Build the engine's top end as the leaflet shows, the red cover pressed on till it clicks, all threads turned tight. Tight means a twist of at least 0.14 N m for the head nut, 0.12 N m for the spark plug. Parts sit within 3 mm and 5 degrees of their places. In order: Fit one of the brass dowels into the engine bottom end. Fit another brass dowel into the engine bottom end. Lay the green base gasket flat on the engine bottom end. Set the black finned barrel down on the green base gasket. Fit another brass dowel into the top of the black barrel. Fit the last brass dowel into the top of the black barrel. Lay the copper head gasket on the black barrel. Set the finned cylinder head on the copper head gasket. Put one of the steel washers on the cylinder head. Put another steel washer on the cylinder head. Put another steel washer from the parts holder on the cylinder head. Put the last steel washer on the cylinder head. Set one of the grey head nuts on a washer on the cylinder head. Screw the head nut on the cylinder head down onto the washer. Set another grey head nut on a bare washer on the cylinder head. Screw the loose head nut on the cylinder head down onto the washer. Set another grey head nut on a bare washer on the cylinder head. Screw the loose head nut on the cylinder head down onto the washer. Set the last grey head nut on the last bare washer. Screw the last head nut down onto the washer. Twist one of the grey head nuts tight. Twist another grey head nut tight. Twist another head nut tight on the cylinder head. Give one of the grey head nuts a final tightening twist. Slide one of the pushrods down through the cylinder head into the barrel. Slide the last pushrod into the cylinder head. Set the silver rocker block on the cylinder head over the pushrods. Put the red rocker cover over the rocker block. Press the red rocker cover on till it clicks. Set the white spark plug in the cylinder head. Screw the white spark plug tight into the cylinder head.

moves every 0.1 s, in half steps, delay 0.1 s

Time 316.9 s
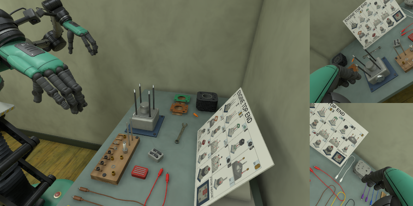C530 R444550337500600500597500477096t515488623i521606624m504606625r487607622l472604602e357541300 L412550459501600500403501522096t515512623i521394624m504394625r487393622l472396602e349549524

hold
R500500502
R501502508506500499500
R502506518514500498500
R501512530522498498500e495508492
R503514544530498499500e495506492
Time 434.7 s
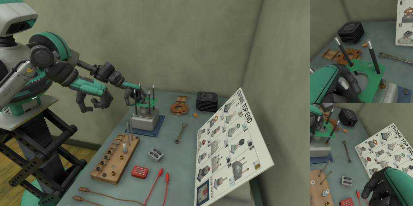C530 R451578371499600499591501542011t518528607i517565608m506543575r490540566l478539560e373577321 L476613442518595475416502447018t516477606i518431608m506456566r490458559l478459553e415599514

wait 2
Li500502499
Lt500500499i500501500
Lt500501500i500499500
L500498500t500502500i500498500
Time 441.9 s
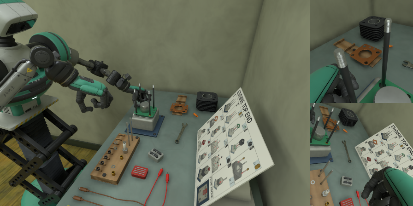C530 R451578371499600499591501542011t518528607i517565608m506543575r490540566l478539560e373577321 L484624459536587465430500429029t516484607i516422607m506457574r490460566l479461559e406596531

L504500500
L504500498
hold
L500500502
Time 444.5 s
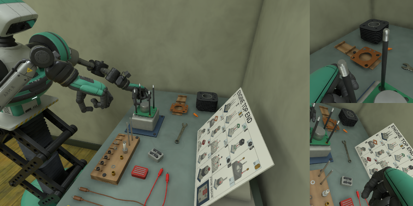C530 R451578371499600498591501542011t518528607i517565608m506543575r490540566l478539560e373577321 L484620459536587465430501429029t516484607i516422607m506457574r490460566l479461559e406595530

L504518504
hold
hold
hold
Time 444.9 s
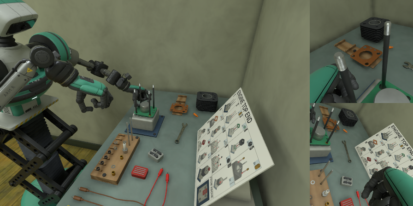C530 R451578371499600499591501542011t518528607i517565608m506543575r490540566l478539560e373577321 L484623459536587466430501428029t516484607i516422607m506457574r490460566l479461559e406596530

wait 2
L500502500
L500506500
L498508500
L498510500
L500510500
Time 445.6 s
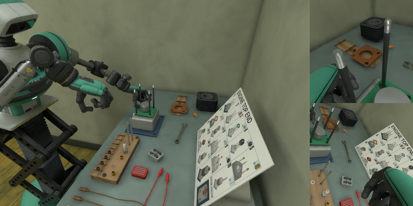C530 R451578371499600499591501542011t518528607i517565608m506543575r490540566l478539560e373577321 L484624459536587466430501428029t516483607i516422607m506457574r490460566l479461559e406596530

L500498500
L500498500
Lt498500500
Lt499500500
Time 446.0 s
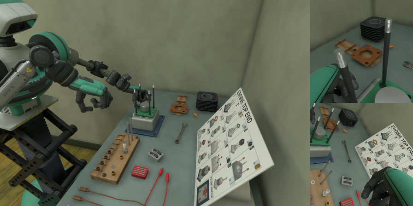C530 R451578371499600499591501542011t518528607i517565608m506543575r490540566l478539560e373577321 L484624459536587465430500428029t517483607i516422607m506457574r490460566l479461559e406596530

hold
hold
L502500500
L504500498
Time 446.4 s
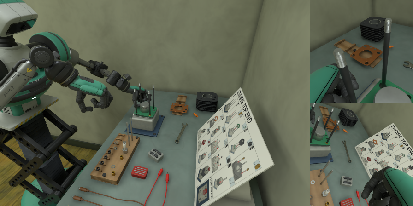C530 R451578371499600499591501542011t518528607i517565608m506543575r490540566l478539560e373577321 L484624459536587466430501428029t516483607i516422607m506457574r490460566l479461559e406596530

L504500498
hold
L500502502
L498502504
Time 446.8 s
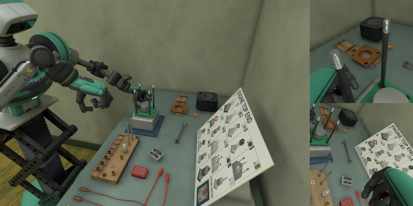C530 R451578371499600499591501542011t518528607i517565608m506543575r490540566l478539560e373577321 L485624459536587466430500428029t516483607i516422607m506457574r490460566l479461559e406597530

L498502502
L496502496
L498502498t499501500
L498502500
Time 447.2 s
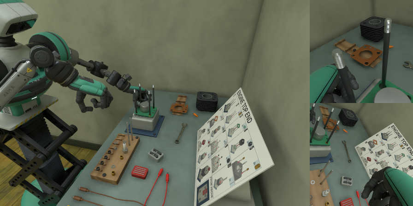C530 R451578371499600499591501542011t518528607i517565608m506543575r490540566l478539560e373577321 L484624459536587466430500428029t517483607i516422607m506457574r490460566l479461559e406597530

L500504502
L498506502
L498508502
Lt498501500
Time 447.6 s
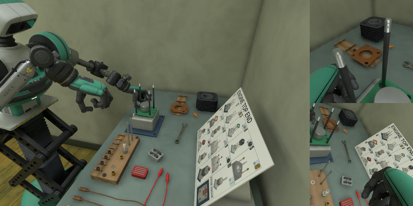C530 R451578371499600499591501542011t518528607i517565608m506543575r490540566l478539560e373577321 L484624459536587465430500428029t517484607i516422607m506457574r490460566l479461559e405597530

L500500500
L500494500t497501500
L500486500
L500482500
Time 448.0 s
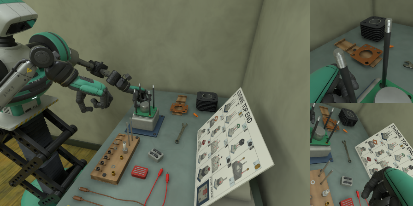C530 R451578371499600499591501542011t518528607i517565608m506543575r490540566l478539560e373577321 L484624459536587465430500428030t516484607i516422607m506457574r490460566l479461559e405597530

L500486500t501499500
hold
hold
hold
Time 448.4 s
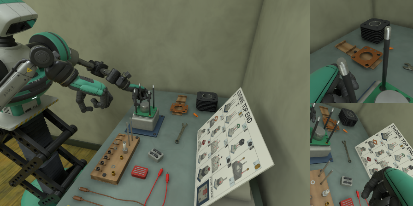C530 R451578371499600499591501542011t518528607i517565608m506543575r490540566l478539560e373577321 L484621459536587466430501428029t516483607i516422607m506457574r490460566l479461559e406596530

L498494500
L496492500500502500500
L498504500
L500518500
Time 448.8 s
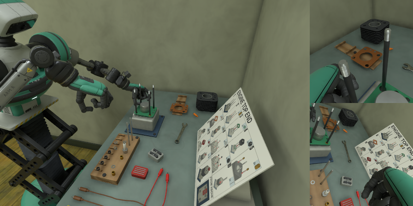C530 R451578371499600499591501542011t518528607i517565608m506543575r490540566l478539560e373577321 L484620459536587465430501429029t516483607i516422607m506457574r490460566l479461559e406596530

L502516498
L500506500
hold
hold
L500500500
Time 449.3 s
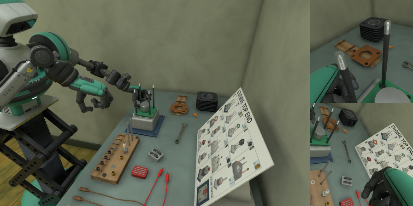C530 R451578371499600499591501542011t518528607i517565608m506543575r490540566l478539560e373577321 L484623459536587465430501429029t516483607i516422607m506457574r490460566l479461559e405597530

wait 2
L500504500
L500508500
L500510500
L500500500
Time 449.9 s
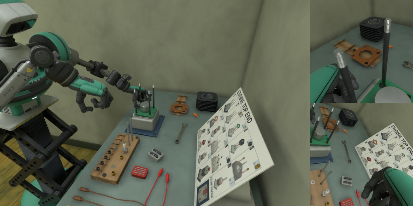C530 R451578371499600499591501542011t518528607i517565608m506543575r490540566l478539560e373577321 L484624459536587465430501429029t516483607i516422607m506457574r490460566l479461559e405597530

hold
Lt499501500
hold
hold
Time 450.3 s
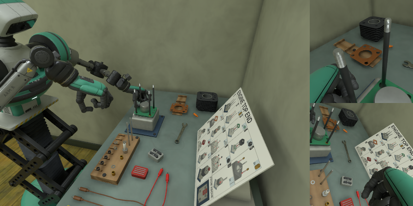C530 R451578371499600499591501542011t518528607i517565608m506543575r490540566l478539560e373577321 L484624459536587465430500429029t516484607i516422607m506457574r490460566l479461559e405597530

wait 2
L500500498
L502500498
L504500498
hold
L500500502
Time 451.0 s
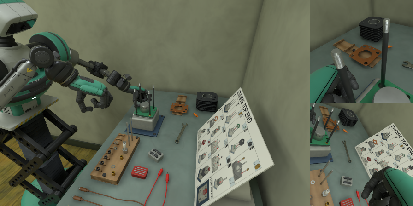C530 R451578371499600498591501542011t518528607i517565608m506543575r490540566l478539560e373577321 L485624459536587465430500429030t516484607i516422607m506457574r490460566l479461559e405597530

L498500504
L496502500
L496502496
L496502498
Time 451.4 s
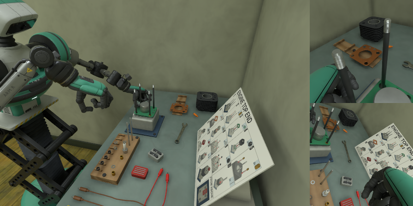C530 R451578371499600499591501542011t518528607i517565608m506543575r490540566l478539560e373577321 L484624459536587465430501429029t516484607i516422607m506457574r490460566l479461559e405597530

L498502502
L500504502
L500506502
Lt498500500
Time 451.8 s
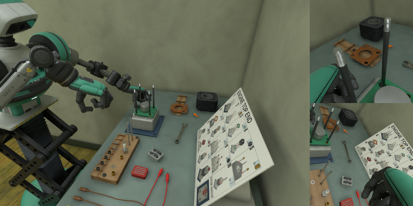C530 R451578371499600499591501542011t518528607i517565608m506543575r490540566l478539560e373577321 L484624459536587465430500429029t517484607i516422607m506457574r490460566l479461559e405597530

hold
L500500500
L500492500t497500500
L502486500
L502482500t499500500
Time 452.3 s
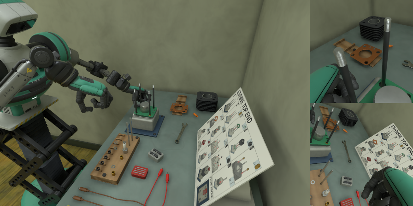C530 R451578371499600499591501542011t518528607i517565608m506543575r490540566l478539560e373577321 L484623459535587465430500429029t516483607i516422607m506457574r490460566l479461559e405597530

L500486500t501500500
hold
hold
hold
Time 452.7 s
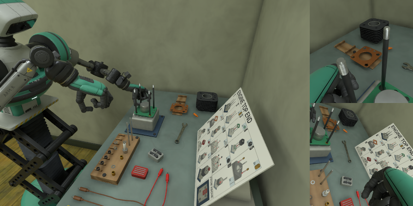C530 R451578371499600499591501542011t518528607i517565608m506543575r490540566l478539560e373577321 L484621459536587465430500429029t516483607i516422607m506457574r490460566l479461559e406597530

L498494500
L498492500
L498504500500500498500
L500518500
L500516500
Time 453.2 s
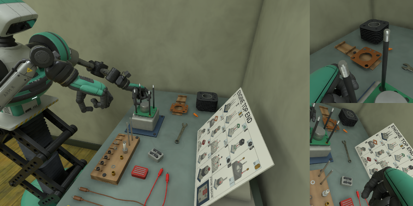C530 R451578371499600499591501542011t518528607i517565608m506543575r490540566l478539560e373577321 L484621459536587465430501429029t516483607i516422607m506457574r490460566l479461559e406597530

L500506500
hold
hold
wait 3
L500504500
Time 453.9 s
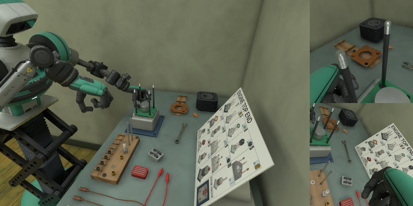C530 R451578371499600499591501542011t518528607i517565608m506543575r490540566l478539560e373577321 L484623459536586465430501429029t516483607i516422607m506457574r490460566l479461559e405597530

L500508500
L500510500
L500510500
L500498500
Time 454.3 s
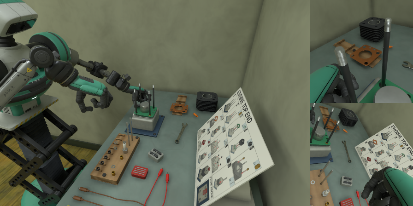C530 R451578371499600498591501542011t518528607i517565608m506543575r490540566l478539560e373577321 L484624459537586465430501429029t516483607i516422607m506457574r490460566l479461559e405597530

L500498500
hold
hold
hold
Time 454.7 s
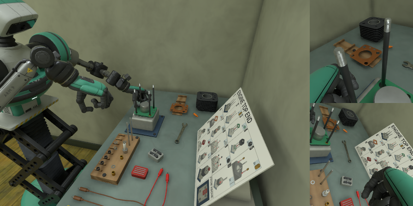C530 R451578371499600499591501542011t518528607i517565608m506543575r490540566l478539560e373577321 L484624459536586465430501429029t516483607i516422607m506457574r490460566l479461559e405597530

hold
L502500500
L504500498
hold
L502500500
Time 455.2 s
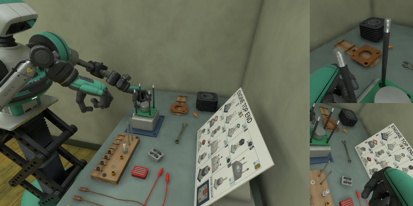C530 R451578371499600498591501542011t518528607i517565608m506543575r490540566l478539560e373577321 L484624459536586465430501429029t516483607i516422607m506457574r490460566l479461559e405598530

L500500502
L500500504
L498500500
L496502496
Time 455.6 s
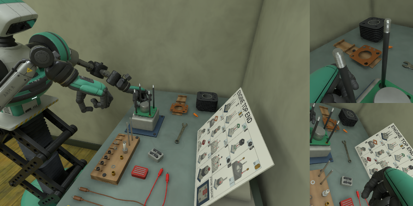C530 R451578371499600499591501542011t518528607i517565608m506543575r490540566l478539560e373577321 L484624459536586465430501429029t516483607i516422607m506457574r490460566l479461559e405598530

L496502498t500501500
L498502502
hold
L500504502t499501500
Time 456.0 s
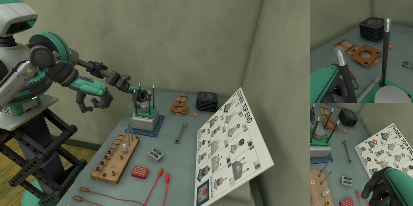C530 R451578371499600499591501542011t518528607i517565608m506543575r490540566l478539560e373577321 L484624459536586465430501429029t517484607i516422607m506457574r490460566l479461559e405598530

L500506500
hold
L500500500t498501500
L500492500
L500486500
L500482500
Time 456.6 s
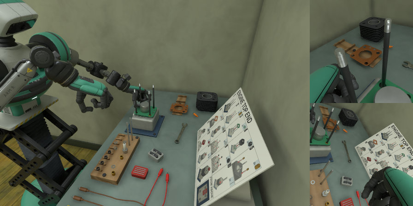C530 R451579371499600499591501542011t518528607i517565608m506543575r490540566l478539560e373577321 L484623459536586465430501429030t516484607i516422607m506457574r490460566l479461559e405598530

L498486500t501499500
hold
L500498500
hold
hold
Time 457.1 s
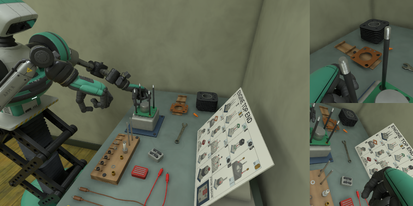C530 R451578371499600499591501542011t518528607i517565608m506543575r490540566l478539560e373577321 L484621459536586465430501429029t516483607i516422607m506457574r490460566l479461559e405597530

L498494500
L498492498
L500504500500500502500
L502518500
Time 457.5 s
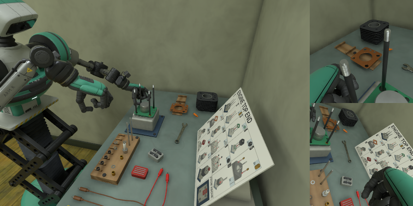C530 R451578371499600498591501542011t518528607i517565608m506543575r490540566l478539560e373577321 L484620459536586465430501429029t516483607i516422607m506457574r490460566l479461559e405597530

L502518502
hold
hold
hold
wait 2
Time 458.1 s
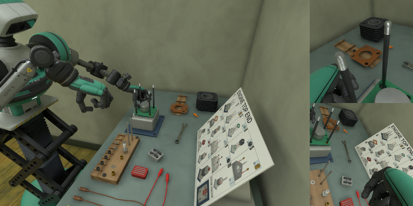C530 R451578371499600499591501542011t518528607i517565608m506543575r490540566l478539560e373577321 L484623459536587465430500429029t516483607i516422607m506457574r490460566l479461559e405598530

L500502500
L500506500
L498508500
L498510500
L500512500
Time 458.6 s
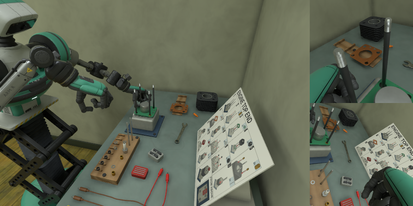C530 R451578371499600499591501542011t518528607i517565608m506543575r490540566l478539560e373577321 L484624459536587465430500429029t517483607i516422607m506457574r490460566l479461559e405598530

L500498500t499501500
Lt498501500
Lt498501500
hold
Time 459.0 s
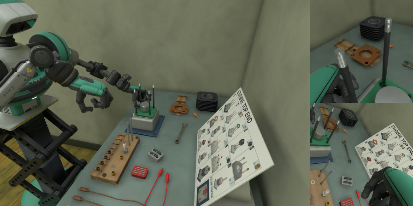C530 R451579371499600499591501542011t518528607i517565608m506543575r490540566l478539560e373577321 L484624459535587465430500429029t516484607i516422607m506457574r490460566l479461559e404598530

hold
hold
L502500498
L504502498
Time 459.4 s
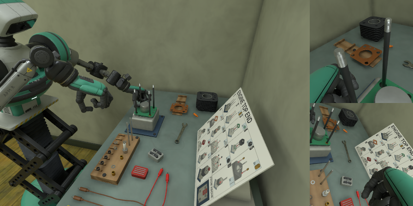C530 R451578371499600498591501542011t518528607i517565608m506543575r490540566l478539560e373577321 L484624459536587465430500429030t516484607i516422607m506457574r490460566l479461559e405598530

hold
L502502500t501500500
L502502502
L500502504
L498502500
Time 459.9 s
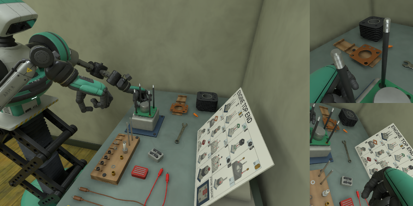C530 R451578371499600499591501542011t518528607i517565608m506543575r490540566l478539560e373577321 L485624459535587465430500429030t517484607i516422607m506457574r490460566l479461559e405598529

L496500496t499499500
hold
L498502500
Lt499501500
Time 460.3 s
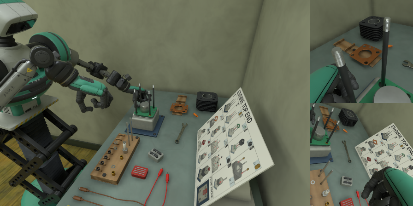C530 R451578371499600499591501542011t518528607i517565608m506543575r490540566l478539560e373577321 L484624459536587465430500429029t517483607i516422607m506457574r490460566l479461559e405598529

L500506502t498501500
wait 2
L500500500t497501500
L500494500
L500486500t497501500
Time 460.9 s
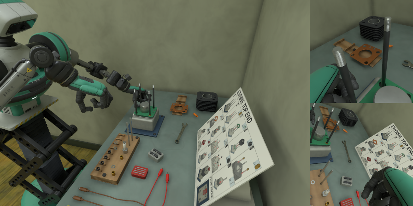C530 R451578371499600499591501542011t518528607i517565608m506543575r490540566l478539560e373577321 L484624459535587465430500429029t517483607i516422607m506457574r490460566l479461559e404598529

L500482500
L500486500t501500500
hold
Lt502500500
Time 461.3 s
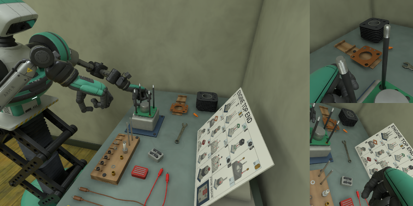C530 R451578371499600498591501542011t518528607i517565608m506543575r490540566l478539560e373577321 L484621459535587465430500429030t514484607i516422607m506457574r490460566l479461559e405598529

hold
L500498500
L498494500
L498492498
L500504498
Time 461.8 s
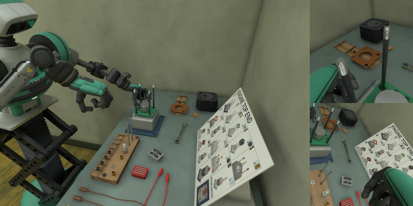C530 R451578371499600498591501542011t518528607i517565608m506543575r490540566l478539560e373577321 L484621459536587465430500429030t516484607i516422607m506457574r490460566l479461559e405598529

L500518500
L500518500
hold
hold
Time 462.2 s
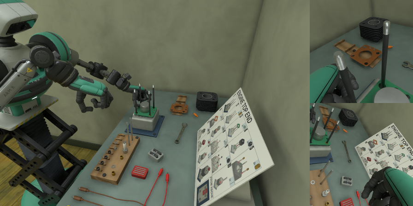C530 R451578371499600499591501542011t518528607i517565608m506543575r490540566l478539560e373577321 L484623459536587465430500429030t516484607i516422607m506457574r490460566l479461559e405598529

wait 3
L500502502
L500506500
L500508500
L500508500
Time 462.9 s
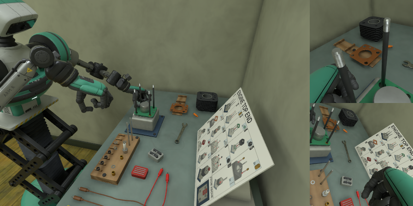C530 R451578371499600498591501542011t518528607i517565608m506543575r490540566l478539560e373577321 L484624459536587465430500429029t516484607i516422607m506457574r490460566l479461559e404599529

L500500500
L500498500500500500500t499500500
hold
hold
